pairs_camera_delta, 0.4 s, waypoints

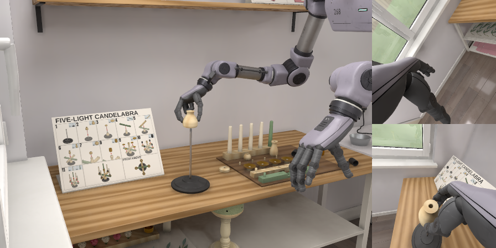R 15 -21 1401, 3 98 -22, -100 5 9, 46, tips 15 15 125, 23 76 125, 5 77 125, -12 43 56, -28 40 51. L 294 116 788, 17 98 12, 98 -18 9, 96, tips 15 12 123, 26 -105 124, 5 -106 125, -16 -106 122, -40 -102 103. Base. Camera 618, 0 -97 -26

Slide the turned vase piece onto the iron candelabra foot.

R: position x=+0 y=+6 z=+2 rotation rx=-0.2 ry=+0.3 rz=-1.2 grip=-15 thumb thumb_x=+2 thumb_y=+18 thumb_z=-3 index index_x=+0 index_y=-8 index_z=-1 middle middle_x=+0 middle_y=-9 middle_z=-2 ring ring_x=+0 ring_y=+0 ring_z=+0 little little_x=+0 little_y=+0 little_z=+0 | L: position x=+0 y=+0 z=+0 | base forward=+0 left=+0 turn_left=+0.0
